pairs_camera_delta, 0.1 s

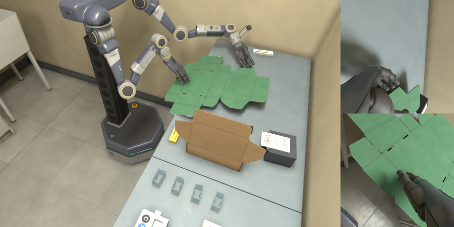R 3 -221 1395, -24 61 76, 95 32 4, 29, tips 56 104 74, 27 143 97, 4 154 101, -18 145 97, -40 121 88. L 458 -311 1361, 10 63 -77, -52 -62 -58, 55, tips 15 -12 124, 21 -82 125, 4 -82 125, -12 -83 122, -27 -85 109. Base. Camera 1783, 0 -67 -74

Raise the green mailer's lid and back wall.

R: position x=+0 y=+1 z=+1 rotation rx=+0.2 ry=-0.5 rz=+0.4 grip=-1 thumb thumb_x=+0 thumb_y=+0 thumb_z=+0 index index_x=+0 index_y=+0 index_z=+0 middle middle_x=+1 middle_y=-2 middle_z=+2 ring ring_x=+0 ring_y=+0 ring_z=+0 little little_x=-1 little_y=+2 little_z=-3 | L: position x=+0 y=+0 z=+0 rotation rx=+0.2 ry=+0.2 rz=-0.1 grip=+1 thumb thumb_x=+0 thumb_y=+0 thumb_z=+0 index index_x=+0 index_y=+0 index_z=+0 middle middle_x=+0 middle_y=+0 middle_z=+0 little little_x=+0 little_y=-1 little_z=+0 | base forward=+0 left=+0 turn_left=+0.0
